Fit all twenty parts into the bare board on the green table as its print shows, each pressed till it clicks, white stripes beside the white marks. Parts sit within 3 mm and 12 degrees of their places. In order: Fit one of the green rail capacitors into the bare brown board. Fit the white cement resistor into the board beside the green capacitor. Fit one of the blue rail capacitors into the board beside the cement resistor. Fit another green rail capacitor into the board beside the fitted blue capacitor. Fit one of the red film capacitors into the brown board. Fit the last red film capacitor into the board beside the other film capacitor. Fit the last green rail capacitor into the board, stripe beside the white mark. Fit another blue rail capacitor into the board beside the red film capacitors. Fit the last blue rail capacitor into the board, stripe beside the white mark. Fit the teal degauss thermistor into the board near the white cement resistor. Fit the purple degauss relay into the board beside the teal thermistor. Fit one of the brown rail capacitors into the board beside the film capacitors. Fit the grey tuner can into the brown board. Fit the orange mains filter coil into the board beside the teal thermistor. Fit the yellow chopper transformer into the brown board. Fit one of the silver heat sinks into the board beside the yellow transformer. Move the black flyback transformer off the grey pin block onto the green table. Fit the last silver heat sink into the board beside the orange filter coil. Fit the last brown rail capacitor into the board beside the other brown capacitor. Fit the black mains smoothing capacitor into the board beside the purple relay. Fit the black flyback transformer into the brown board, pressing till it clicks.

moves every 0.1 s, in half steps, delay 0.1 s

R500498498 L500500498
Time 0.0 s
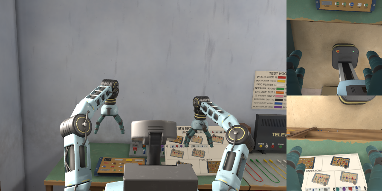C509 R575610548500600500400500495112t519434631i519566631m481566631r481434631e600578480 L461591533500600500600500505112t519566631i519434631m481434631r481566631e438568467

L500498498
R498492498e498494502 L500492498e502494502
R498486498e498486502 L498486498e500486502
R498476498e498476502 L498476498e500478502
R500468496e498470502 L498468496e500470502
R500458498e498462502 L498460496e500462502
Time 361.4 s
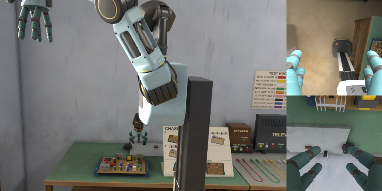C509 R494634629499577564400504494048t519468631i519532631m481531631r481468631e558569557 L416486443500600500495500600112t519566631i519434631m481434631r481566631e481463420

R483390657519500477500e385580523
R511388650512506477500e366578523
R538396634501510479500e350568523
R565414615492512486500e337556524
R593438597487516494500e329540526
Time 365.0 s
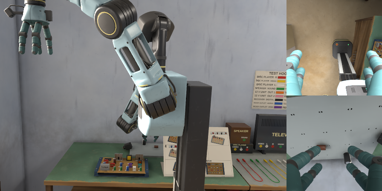C509 R517646664503590543400500506048t519468631i519532631m481531631r481468631e481592573 L415497443500600500495500600112t519566631i519434631m481434631r481566631e482473420

R554544573494500501500
R550548571494500501500
R542544558
R530536542498500499500
R519526526
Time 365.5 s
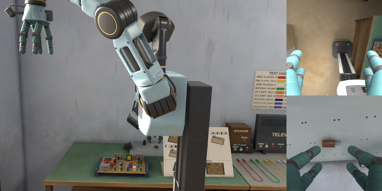C509 R526655678502592539400499505048t519468631i519532631m481531631r481468631e495590588 L416497443500600500495500600112t519566631i519434631m481434631r481566631e482473420

R512516512
R507508504500500500500
hold
R503500499
hold
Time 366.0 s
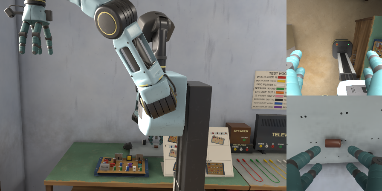C509 R528659682502592539400500505048t519468631i519532631m481531631r481468631e500588592 L416497443500600500495500600112t519566631i519434631m481434631r481566631e481474420

hold
R502506501
R501514503
R501522506
R502524504
R502522501
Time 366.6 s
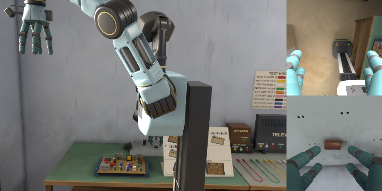C509 R528662682502592539400500505048t519468631i519532631m481531631r481468631e501587593 L416497443500600500495500600112t519566631i519434631m481434631r481566631e482474420

R501516498
hold
hold
hold
R503500499t500501500i500499500m500499500r500501500
Rt500504499i500494499m500494499r500506499
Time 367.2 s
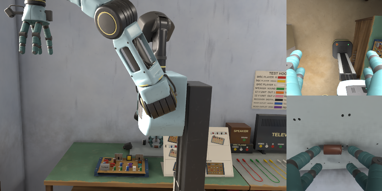C509 R528665683502592539400500505048t519468631i519532631m481531631r481468631e503587594 L416497443500600500495500600112t519566631i519434631m481434631r481566631e481474420

Rt500501500i500499500m500499500r500500501
R501500498t500504500i500494500m500495500r500505500
Rt500504501m500496501
Rt500505500r500505500
Rt500505500i500495500m500496500r500505500
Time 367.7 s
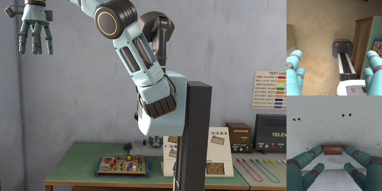C509 R528665683502592539400500505037t519473631i519526631m481526631r481473631e504587594 L416497443500600500495500600112t519566631i519434631m481434631r481566631e482474420

Rt500505500i500495500m500495500r500504500
Rt500502500i500498500m500498500r500502500
Rt500503499i500495499m500495499r500504499
Rt500503498i500494498m500495498r500505498
Rt500504499i500494499m500495499r500504499
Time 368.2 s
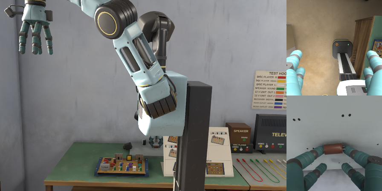C509 R528665683502592539400500505030t519477631i519523631m481521631r481478630e504587594 L416497443500600500495500600112t519566631i519434631m481434631r481566631e482474420

hold
Ri500496499
hold
hold
R501496498
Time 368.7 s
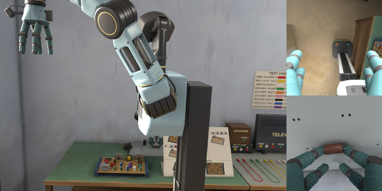C509 R528665683502592539400500505029t519477631i519522631m481517630r481481630e504587594 L416497443500600500495500600112t519566631i519434631m481434631r481566631e482474420

R501492498500502500500
R499488494502506501500
R495484490503512499500
R487486483504520500500
R481486477507530500500
R476490471509538501500
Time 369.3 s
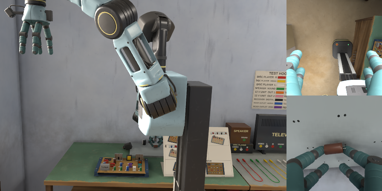C509 R528663682504592540401500511028t519478631i519522631m481517630r481481630e500588592 L416497443500600500495500600112t519566631i519434631m481434631r481566631e482474420

R472492466510544499500
R468496464510546499500
R466496463511548497500e427496467
R466496463511548497500t500504499i500494499m500498499r500502500e427490469
R466498463509548496500t500505499i500493498
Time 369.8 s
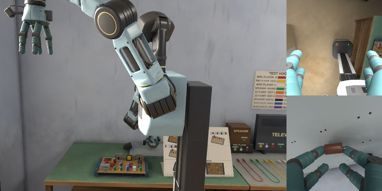C509 R523662676515589542407499536028t519478631i519522631m481517630r481481630e487590584 L416497443500600500495500600112t519566631i519434631m481434631r481566631e482473420

R466498463509546496500r500503499
R466498463509546494500r500502500
R466496463509548494500
R465496462509548494500
R465498462509548494500
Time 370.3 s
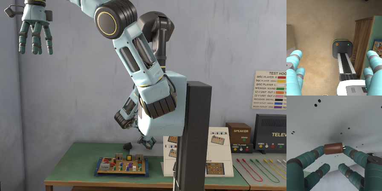C509 R515661668533585540426498567028t519478631i519522631m481515629r481484629e475587578 L416497443500600500495500600112t519566631i519434631m481434631r481566631e482473420

R463498461509548494500
R464498464507548493500
R464496464508548491500
R464498464506548490500
R464498464506548490500
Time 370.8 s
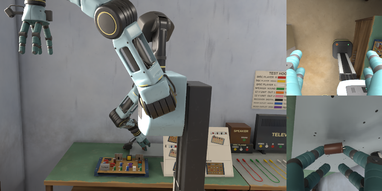C509 R508661660549582531451496587028t519478631i519522631m481515629r481484630e469584575 L416497443500600500495500600112t519566631i519434631m481434631r481566631e482473420

R464500464505548491500e493490512
R464502464505548491500e497488520
R467504466504544490500
R471506471502538492500
R479508477501530494500
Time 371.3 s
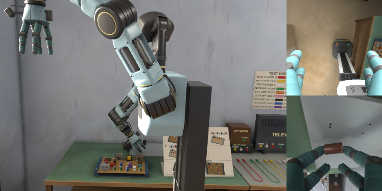C509 R501661652562577515482495598028t519478631i519522631m481515629r481484630e468583577 L416497443500600500495500600112t519566631i519434631m481434631r481566631e482473420

R485508482500522496500
R493508489
R497506493
hold
hold
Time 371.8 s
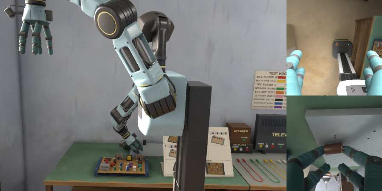C509 R498663649566574506496495600028t519478631i519522631m481515629r481484630e470582581 L416497443500600500495500600112t519566631i519434631m481434631r481566631e482473420

hold
R501500498
Rt500503499i500495499
Rt500501500i500498500
Rt500499500i500501500m500501500r500499500
Rt500497500i500503500m500504500r500496500
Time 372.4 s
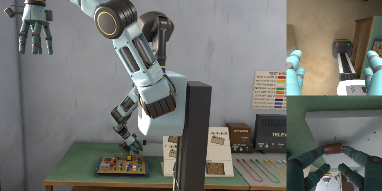C509 R498664649566575506496495600029t519478631i519523631m481515629r481484630e470582581 L416497443500600500495500600112t519566631i519434631m481434631r481566631e482473420

Rt500495500i500505500m500506500r500494500
Rt500491500i500510500m500512501r500487501
Rt500491500i500507500m500511501
Rt500492500i500504500m500509501r500491501
Rt500498500m500506501
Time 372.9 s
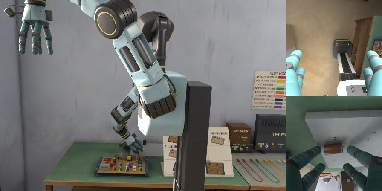C509 R497664649566575506496495600045t519469631i519530631m481525630r481474630e470582581 L416497443500600500495500600112t519566631i519434631m481434631r481566631e482473420

Rt500502500
hold
R503492499r500499500
R503484499
R501472498
R502460497t500505500i500495500m500495500r500505500
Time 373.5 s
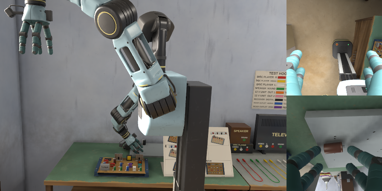C509 R498663649566575506496495600046t519469631i519531631m481531631r481470631e470582581 L416497443500600500495500600112t519566631i519434631m481434631r481566631e482473420

R502456497
R502458497t500505500i500495500
R504472498t500501500i500499500m500499500r500501500
Rt500504499i500494499m500494499r500506499
R503494499t500502500i500497500m500498500r500502500
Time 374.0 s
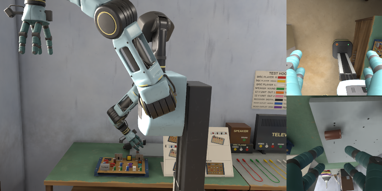C509 R498656649566575506496495600037t519474631i519527631m481526631r481474631e465580577 L416497443500600500495500600112t519566631i519434631m481434631r481566631e482473420

Rt500503499i500495499m500496499r500504499
Rt500499500i500501500m500501500r500499500
Rt500500501i500501501m500500501r500499501
R503498499503500499500i500501501m500501501r500499501
R513496506507500500500
R529490518518500497500e513518487
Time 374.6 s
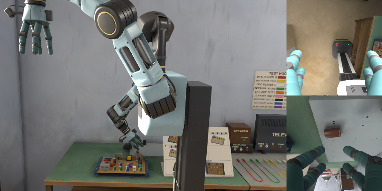C509 R498655649566575507496494600032t519476631i519524631m481524631r481476631e465580577 L416497443500600500495500600112t519566631i519434631m481434631r481566631e482473420

R547484534531498496500e529536476
R557474552544492497500e552556461
R555464567552482499500e573568451
R540456576555466503500e595576441
R517456576547444503500e620576435
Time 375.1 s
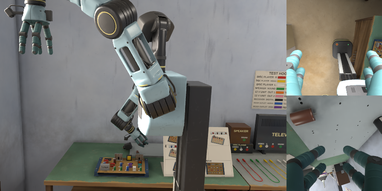C509 R507651659567569528491470595032t519476631i519524631m481524631r481476631e472588572 L416497443500600500495500600112t519566631i519434631m481434631r481566631e482473420

R490464566533418497500e641568434
R469478547513394487500e661554437
R455496519494378471500e674536443
R451516488481370458500e678516447
R453534457477370450500e675498453
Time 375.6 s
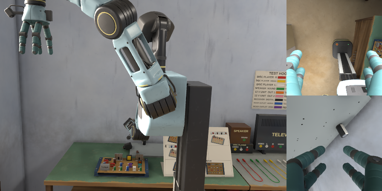C509 R504645671543560568444458572031t519476631i519524631m481524631r481476631e499600560 L416497443500600500495500600112t519566631i519434631m481434631r481566631e482474420

R460546431476376452500e664480458
R472550412477388458500e648468462
R483550405479406466500e628462468
R492544410482424472500e603462474
R498534426485444482500e576468483
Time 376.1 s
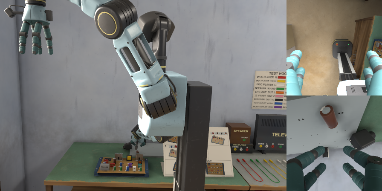C509 R495654657498565576400493503031t519476631i519524631m481524631r481476631e531598552 L416497443500600500495500600112t519566631i519434631m481434631r481566631e481474420

R502520452491464488500
R502510473494482494500
hold
hold
hold
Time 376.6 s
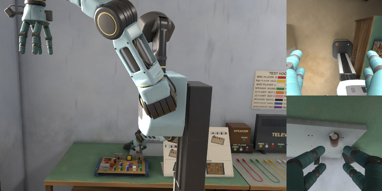C509 R494658649488570571401500484031t519476631i519524631m481524631r481476631e540593550 L416497443500600500495500600112t519566631i519434631m481434631r481566631e481474420

R502508501
R502518501
R501526503
R502530501
R502532501
R503530502t500502500i500498500m500499500r500501500
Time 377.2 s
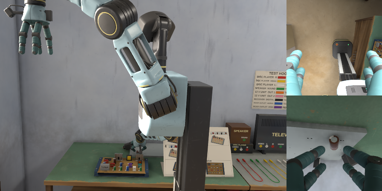C509 R494660649488572568402500483031t519476631i519524631m481524631r481476631e541593553 L416497442500600500495500600112t519566631i519434631m481434631r481566631e481474420

Rt500505498i500493498m500493498r500507498
R505520503t500505500i500495500m500495500r500505500
Rt500505500i500495500m500495500r500505500
Ri500496501m500497501r500503501
Rt500505500i500495500m500496500r500504500
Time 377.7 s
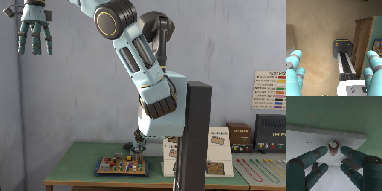C509 R494662648490576564402503481021t519481631i519519631m481519631r481481631e541593556 L416497442500600500495500600112t519566631i519434631m481434631r481566631e481474420

Rt500505500i500495500m500495500r500505500
R507516504t500505500i500495500m500495500r500505500
Rt500505500i500495500m500495500r500505500
Rt500499500i500499500m500495500r500505500
Rt500499500m500495500r500505500
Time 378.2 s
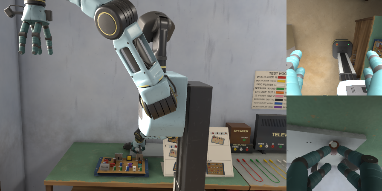C509 R494662648490576564402503480010t519487631i519513632m481513631r481487631e541593556 L416497442500600500495500600112t519566631i519434631m481434631r481566631e481474420

Rm500495500r500505500
Rm500495500r500505500
Rm500495500r500505500
Rt500504498i500494498m500496498r500504498
Rt500507497i500490496m500493496r500507496
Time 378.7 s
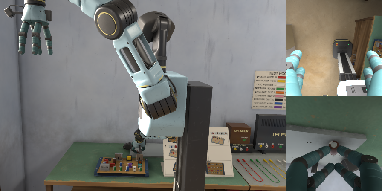C509 R494662648490576564402503481011t519486631i519513631m481507631r481493631e541593556 L416497442500600500495500600112t519566631i519434631m481434631r481566631e481474420

Rt500506498
hold
Rt500506498
hold
hold
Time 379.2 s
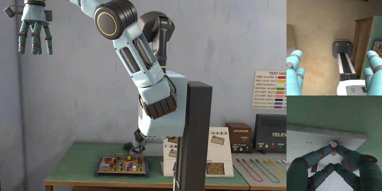C509 R494662648490576564402503481007t519488631i519511631m481506630r481494630e541593556 L416497442500600500495500600112t519566631i519434631m481434631r481566631e481474420

R507514504518510513500t500503500i500496499m500497499r500503499
R509512505516512517500t500499500i500499500m500500501r500500501
R507506507509512515500t500498500i500502500m500502500r500498500
R505502508504508509500t500496500i500504500m500504500r500496500
R506498513501506503500t500489500i500511500m500513500r500486500
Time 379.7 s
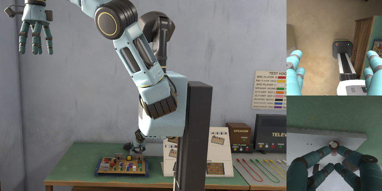C509 R494662648488577563401498484010t518487631i519513631m481508631r481493631e542593556 L416497442500600500495500600112t519566631i519434631m481434631r481566631e481474420

R504496517497504501500t500487500i500513500m500515500r500485500
Rt500493500i500509500
Rt500499500i500503500r500493500
Rm500503500
hold
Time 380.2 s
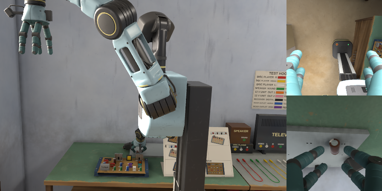C509 R495662651489578561401497486034t518475631i519525631m481522631r481479631e542592558 L415497443500600500495500600112t519566631i519434631m481434631r481566631e481474420

hold
hold
R498500499491496495500
R497502498485494491500
R498506496480494490500
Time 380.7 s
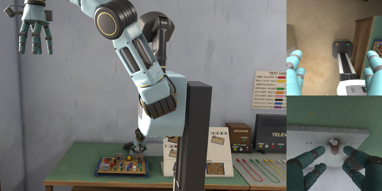C509 R494662651489579560401498486032t518476631i519524631m481523631r481476631e542592558 L416497443500600500495500600112t519566631i519434631m481434631r481566631e481474420

R500510496483496494500
R502512497
R501510498
hold
hold
